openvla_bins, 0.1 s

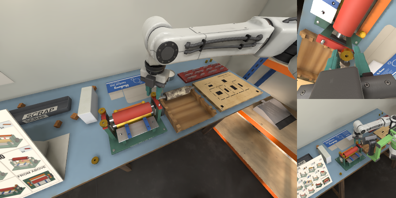R 23 -22 434, 0 65 76, -89 -35 30, 34. Base. Head -25 50. Camera 477, 0 -64 -76

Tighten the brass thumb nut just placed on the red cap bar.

128 128 128 128 100 95 92 128 128 128 128 128
